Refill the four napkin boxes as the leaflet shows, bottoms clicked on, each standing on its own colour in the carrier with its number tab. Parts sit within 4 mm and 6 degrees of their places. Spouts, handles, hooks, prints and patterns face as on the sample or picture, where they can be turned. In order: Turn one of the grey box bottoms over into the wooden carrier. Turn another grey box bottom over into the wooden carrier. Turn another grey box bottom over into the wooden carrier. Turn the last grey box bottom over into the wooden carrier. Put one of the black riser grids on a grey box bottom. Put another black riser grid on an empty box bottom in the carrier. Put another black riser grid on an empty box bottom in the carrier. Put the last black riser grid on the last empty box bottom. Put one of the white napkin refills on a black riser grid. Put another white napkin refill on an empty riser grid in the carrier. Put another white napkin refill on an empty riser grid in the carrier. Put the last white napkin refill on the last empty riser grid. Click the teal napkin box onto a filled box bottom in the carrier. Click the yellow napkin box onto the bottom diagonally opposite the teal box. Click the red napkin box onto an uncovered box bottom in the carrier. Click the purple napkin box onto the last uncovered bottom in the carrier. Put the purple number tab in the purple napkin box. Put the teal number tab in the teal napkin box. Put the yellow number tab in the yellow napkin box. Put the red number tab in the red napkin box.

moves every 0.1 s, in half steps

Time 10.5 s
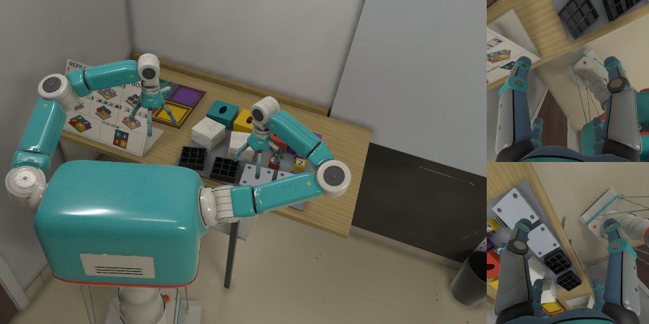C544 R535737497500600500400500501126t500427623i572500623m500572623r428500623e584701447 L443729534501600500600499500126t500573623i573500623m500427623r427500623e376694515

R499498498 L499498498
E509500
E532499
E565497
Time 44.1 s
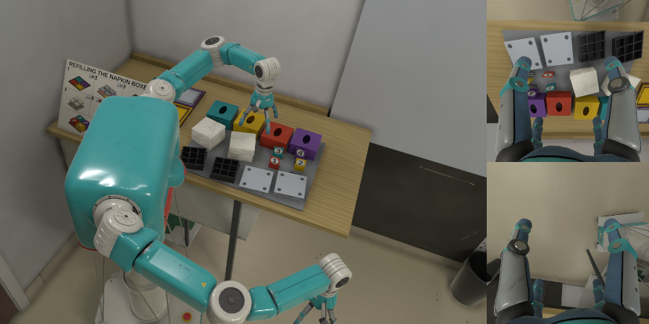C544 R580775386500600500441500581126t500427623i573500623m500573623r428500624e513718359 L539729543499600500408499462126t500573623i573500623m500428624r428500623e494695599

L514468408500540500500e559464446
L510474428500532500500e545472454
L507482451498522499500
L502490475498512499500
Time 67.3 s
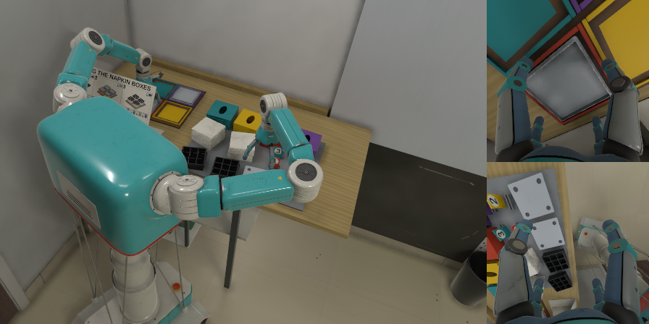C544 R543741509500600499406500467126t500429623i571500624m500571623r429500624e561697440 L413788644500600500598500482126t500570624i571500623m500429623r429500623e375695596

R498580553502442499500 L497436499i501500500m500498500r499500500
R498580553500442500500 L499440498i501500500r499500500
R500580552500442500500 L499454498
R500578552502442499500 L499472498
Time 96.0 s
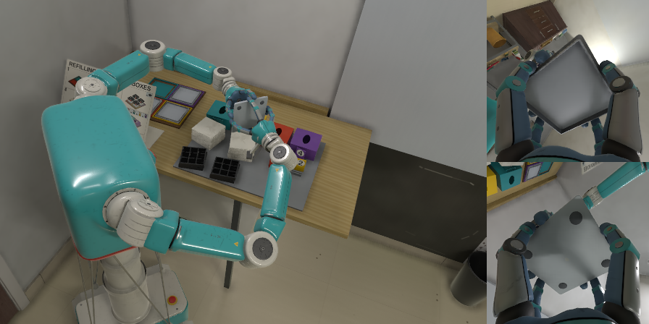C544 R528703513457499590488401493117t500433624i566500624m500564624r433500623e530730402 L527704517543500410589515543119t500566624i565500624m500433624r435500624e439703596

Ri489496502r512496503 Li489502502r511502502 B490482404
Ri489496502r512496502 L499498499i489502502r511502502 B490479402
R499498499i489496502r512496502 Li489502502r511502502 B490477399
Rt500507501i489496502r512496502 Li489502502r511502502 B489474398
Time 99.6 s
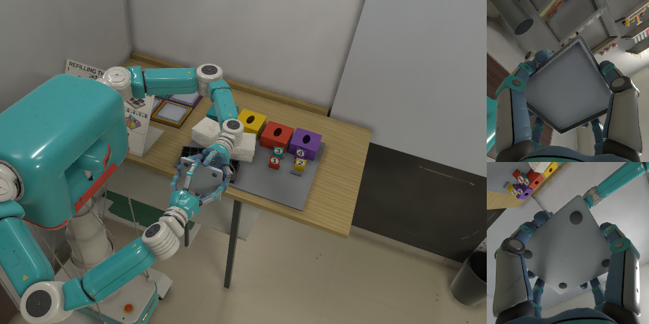C544 R491703442535499594487401504117t500433623i566500623m500564624r434500624e413730363 L494704446465500406593515466120t500566624i565500623m500433623r435500623e489703564

R502498500i489496502r511496502 L502498502i488504502r512504502 B501450550
Ri489496502r511496502 Li488504502r512504502 B500452553
R498496502i489496502r511496502 Li488504502r512504502 B499455546
Ri489496502r511496503 Li488504502r512504502 B498458541
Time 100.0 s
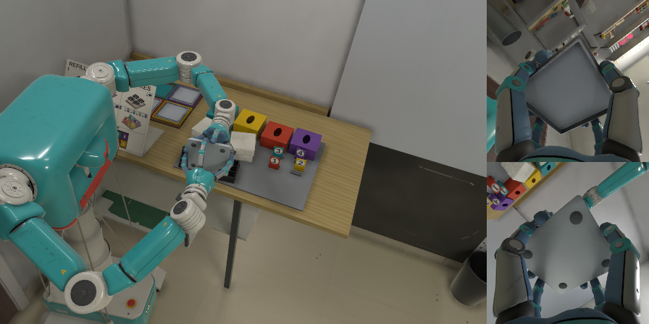C544 R495703463516499599486401502117t500433623i566500623m500564624r434500623e433730370 L497704467484500401598515484120t500566624i565500623m500433623r435500623e469703582

Ri489496502r511496503 Li488504502r512504502 B498459544
Ri488496502r511496503 Li488504502r512504502 B497461540
Ri489496502r511496502 Li488504502r512504502 B496462533
Ri489496502r511496502 Li488504502r512504502 B495464517
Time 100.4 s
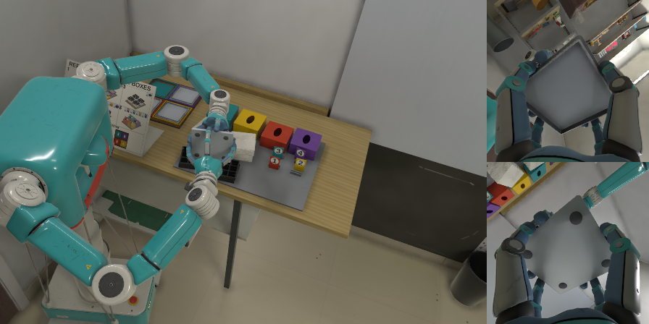C544 R497703476505499600486401500117t500433623i566500623m500564624r433500624e445730376 L498704480495500400599515495120t500566624i565500623m500433623r435500623e457703591

Ri489496502r511496502 Li488504502m500509502r512504502
R498498495i489496502r511496502 Li488504502r512504502
Ri489496502r511496502 Li488504502r512504502
Rt500508502i489496502m500492502r511496502 L497496501i488504502r512504502
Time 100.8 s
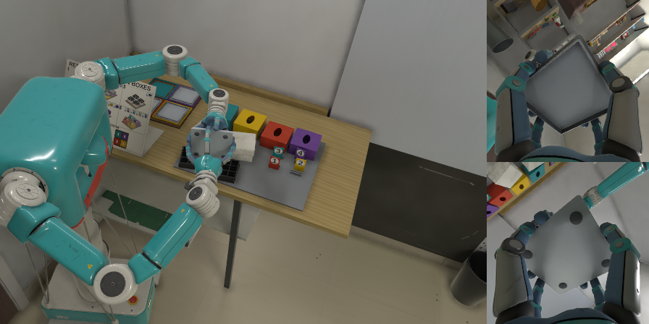C544 R496704476505499600486401500117t500433623i566500623m500564624r434500624e445730376 L498704480495500400599515495120t500566624i565500623m500433623r435500623e456703591

Ri489496502r511496502 Li488504502r512504502
R498496499i489496503r511496503 Li488504502r512504502
Rt500507502i489496503r511496503 Li488504502r512504502
Ri488496502r511496502 Lt500494501i488504502r512504502
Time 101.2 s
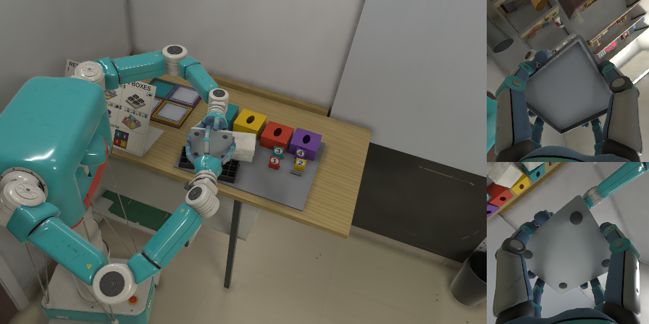C544 R496703476505499600486401500117t500433624i566500624m500564624r434500624e445730376 L498704480495500400599515495119t500566624i565500623m500433623r435500623e457703591

Ri488496502r511496502 Li488504502r512504502
Ri489497502m500493501r510497502 Lt500493501i488504502r512504502 B500500500
Rt500503501i495498501m500497501r504498501 Li488504502r512504502
Rt500499500i501500500m500501500r499500500 Li488504502r512504502
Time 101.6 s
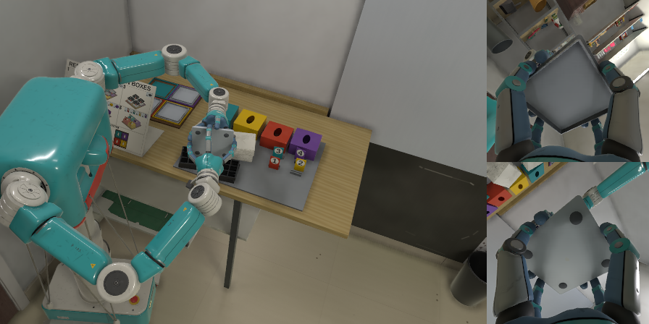C544 R498703477504499600486401500118t500433624i566500623m500564624r433500624e447730377 L499704481496500400599515496120t500566624i565500623m500433623r435500623e457703591

R494496493t500498500i502500500m500502500r498500500 L495496496t500494501i488504502r512504502
Rt500497500i503500500m500503500r497500500 Lt500493501i488504502r512504502
R497498501t500496500i503500500m500504500 Li488504502r512504502
Rm500504500r498500500 L503500503i488504502r512504502
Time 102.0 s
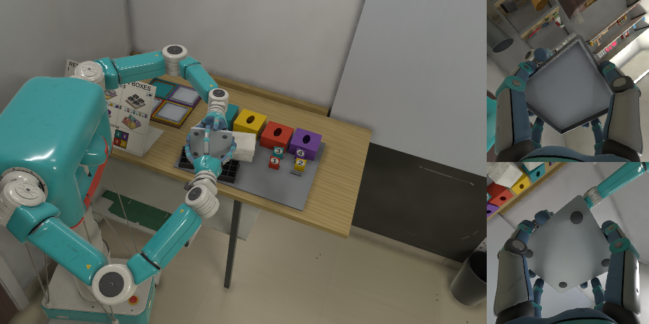C544 R496703475505499600486401500125t500429624i570500623m500568624r430500623e445730376 L498704480495500400599515495119t500565624i565500623m500433623r435500623e457703591

R500498504i502500500m500504500r498500500 L501498503i488504502r512504502
Ri502500500 Li488504502r512504502
Rr499500500 Li488504502r512504502
R498498499m500501500 Li488504502r512504502
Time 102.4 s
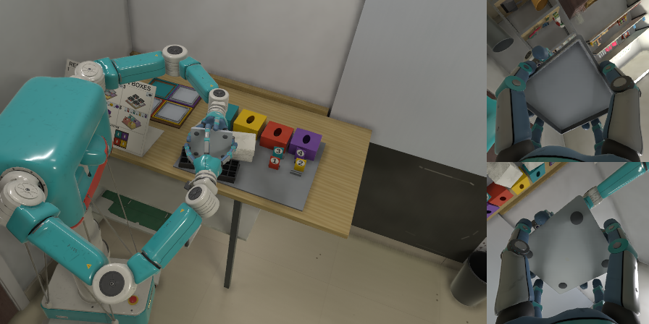C544 R496703476505499600486401500126t500427624i572500623m500572624r428500623e445730376 L498704480495500400599516495119t500565624i565500623m500433623r435500623e457703591

R499498487 L500498506i488504502r512504502
R496496471 L498498516i488504502r512504502
R494498450497500501500 L493496534500498500500i488504502r512504502
R490500432493500502500 L493496551502498501500i488504502r512504502
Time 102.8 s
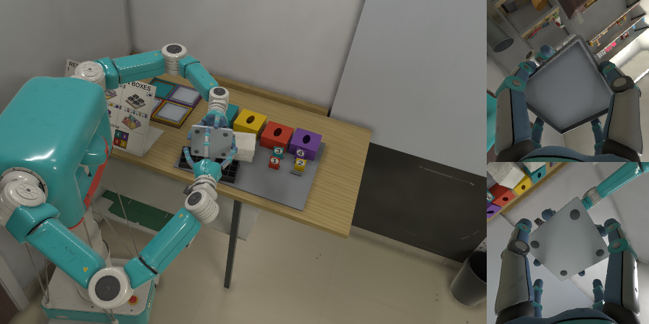C544 R496704469505500600487401501126t500427624i573500623m500573623r428500623e442730372 L498704484496500400599516496119t500565624i565500623m500433623r435500623e455702594

R486502426483500500500 L487496568507496505500i488504502r511504502
R482506431470500501500 L475496582512492507500i488504502r511504502
R476508441459498501500 L465496591515490510500i488504502r511504502
R473510449452498501500 L461494596517488511500i488504502r511504502
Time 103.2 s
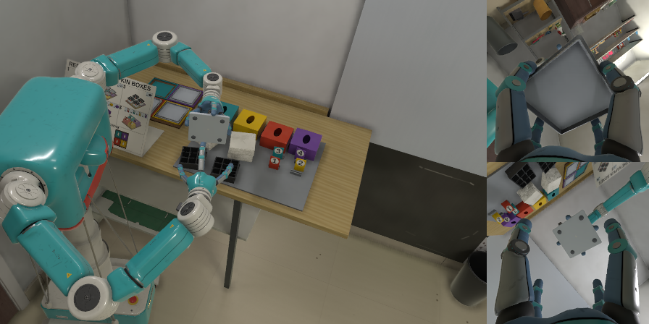C544 R492706454505521598487403522126t500427624i573500623m500573623r428500623e437720361 L493704501501508400598521503119t500565624i565500623m500433623r435500623e444696607

R475514449450500502500 L460496598519488512500i488504502r511504502
R476514452450500502500 L460496598518488514500i488504502r511504502
R476512452450500502500 L460496598518486514500i488504502r511504502
R476512452450500502500 L462496599519486512500i488504502r511504502
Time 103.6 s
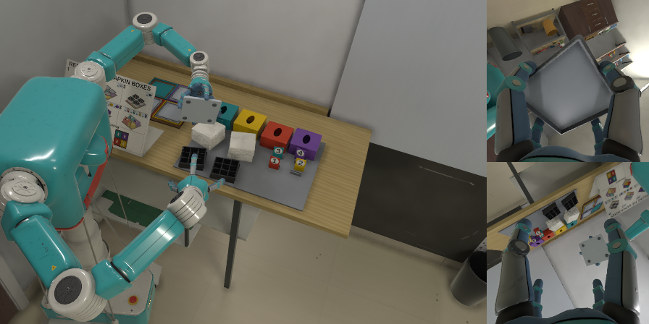C544 R487711443504556583489418556126t500427624i573500623m500573623r428500623e433704356 L485704523510523403594529517119t500565624i565500623m500433623r435500623e424686620

R473512453450500502500e494456498 L460494598519488512500i488504502r511504502
R474514451450500502500e496460500 L461494596519488512500i488504502r511504502
R476514452450500502500 L461496596519488512500i488504502r511504502
R475512454450500502500 L462496599518488514500i488504502r511504502
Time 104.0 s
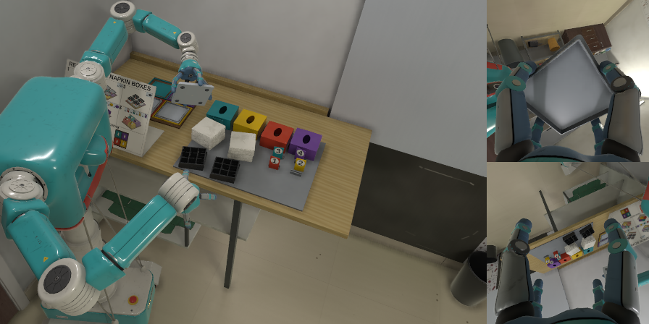C544 R482715431503583556490445583126t500427624i573500623m500573623r428500623e431694355 L476704545517538409589534531119t500565624i565500623m500433623r435500623e403681626

R475514454450500502500 L462496599518488514500i488504502r511504502
R475514454450500502500 L462496597519486512500i488504502r511504502
R477514455452500503500 L461496594519486512500i488504502r511504502
R478514457454500503500 L461496596518488514500i488504502r511504502
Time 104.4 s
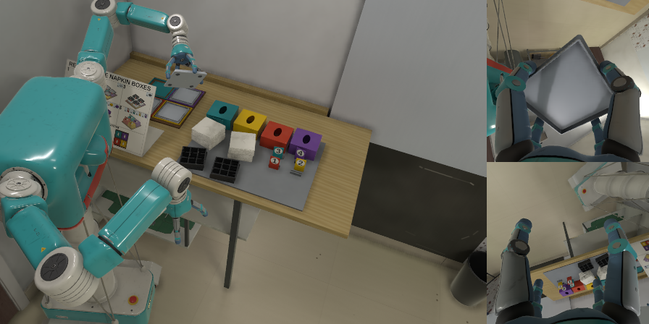C544 R477719420501598521491479597126t500427624i573500623m500573623r428500623e431688357 L468704567522552417581537545119t500565624i565500623m500433623r435500623e386679627

R483512468463500503500 L463502595518488514500i488504502r511504502e449502498
R487508478474500501500 L465512591519488512500i488504502r511504502e457504496
R492502488487498501500 L466526588519488512500i488504502r511504502e460498493
L466542583518486514500i488504502r511504502e464498493
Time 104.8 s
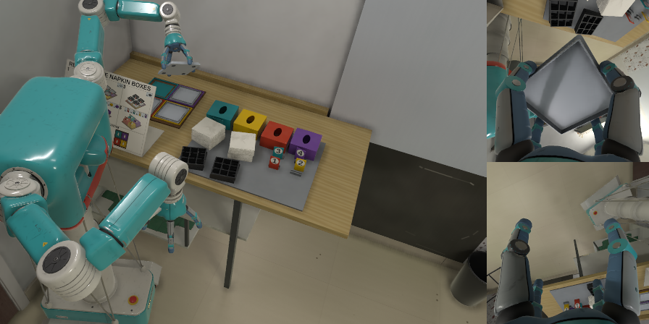C544 R474721414500600500491500600126t500427624i573500623m500573623r428500623e432685358 L460708588524565428573538558119t500565624i565500623m500433623r435500623e375679626

R498498499500500500500 L469550580519486512500i488504502r511504502
R499498502 L469556580519488512500i488504502r511504502
L469556580518488514500i488504502r511504502
L468556578518488514500i488504502r511504502
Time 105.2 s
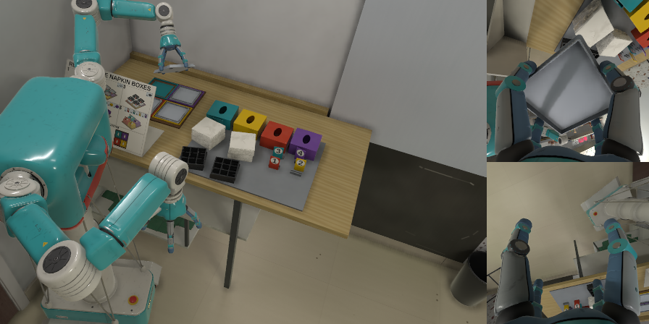C544 R474721414500600500491500600126t500427624i573500623m500573623r428500623e432685359 L453720606523577440562535570119t500565624i565500623m500433623r435500623e370678625

L467556579521486512500i488504502r511504502
L467556579521486512500i488504502r511504502e490502498
L469556580519488512500i488504502r511504502e497502501
L472556579519488512500i488504502r511504502
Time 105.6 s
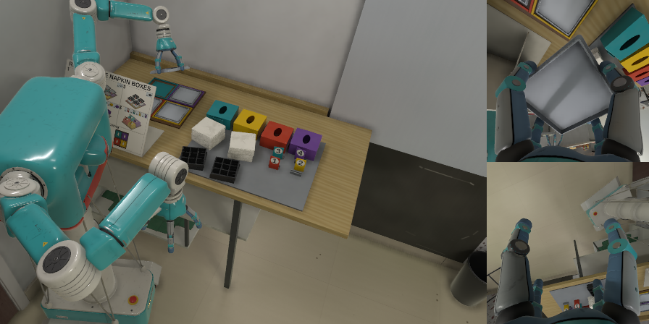C544 R474721414500600500491500600126t500427624i573500623m500573623r428500623e432685359 L446734624521587455552530580119t500565624i565500623m500433623r435500623e368678624

L470558578518486514500i488504502r511504502
L470556578518486514500i488504502r511504502
L469556580519486512500i488504502r511504502
L470556578521486512500i488504502r511504502
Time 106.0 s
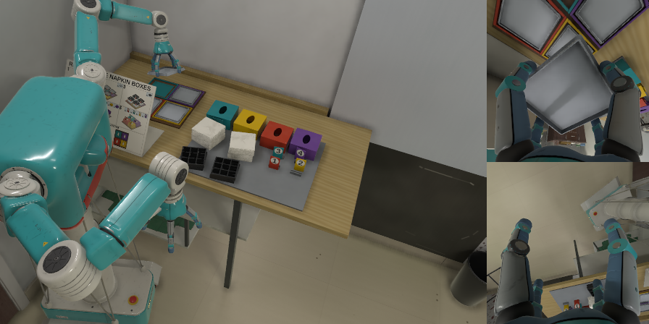C544 R474721414500600500491500600126t500427624i573500623m500573623r428500623e432685359 L439747642516594469540522589119t500565624i565500623m500433623r435500623e370677624

L470556578521488512500i488504502r511504502
R498498499 L470558578519488512500i488504502r511504502
L467558579519486512500i488504502r511504502
L467556579519486512500i488504502r511504502
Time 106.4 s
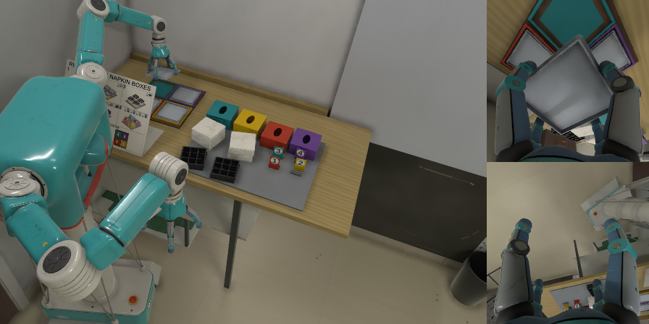C544 R474721414500600500491500600126t500427624i573500623m500573623r428500623e432685358 L432761660509598485529512595119t500565624i565500623m500433623r435500623e377678626

L470554576519486512500i488504502r511504502
L472552571519488512500i488504502r511504502
L478542558515490510500i488504502r511504502
L485526539510494506500i488504502r511504502
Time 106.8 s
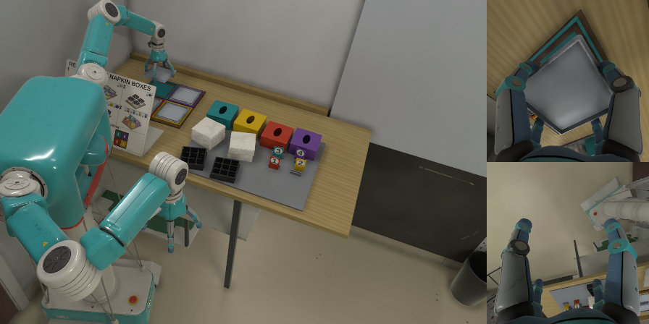C544 R474721414500600500491500600126t500427624i573500623m500573623r428500623e432685358 L426772676501600498519502598119t500565624i565500623m500433623r435500623e386683629

L492512521505496504500i488504502r511504502
L495502507i488504502r511504502
Li488504502r511504502
Li488504502r511504502
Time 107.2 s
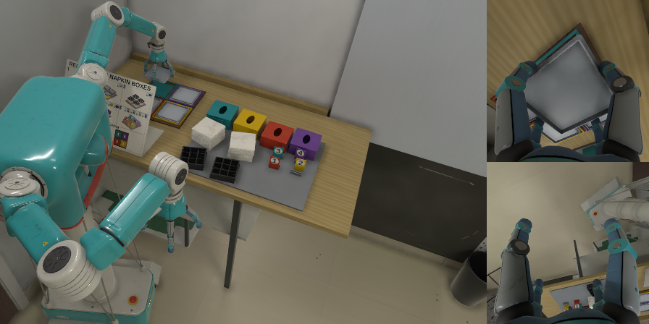C544 R474721414500600500491500600126t500427624i573500623m500573623r428500623e432685358 L425774679500600500517500598119t500565624i565500623m500433623r435500623e388684629

Li488504502r511504502
Lt500493502i488504502r511504502
Li488504502r511504502
R499498497 L501498498i488504502r511504502
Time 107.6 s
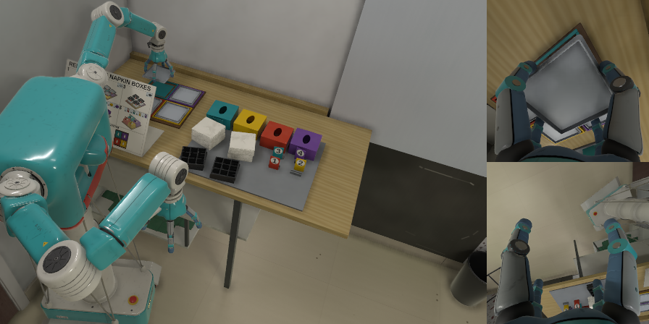C544 R474721414500600500491500600126t500427624i573500623m500573623r428500623e432685358 L425774679500600500517500598119t500566624i565500623m500433623r435500623e388684629

Li488504502r511504502
Li488504502r511504502
R500496500 Li488504502r511504502
L500498500i488504502r511504502
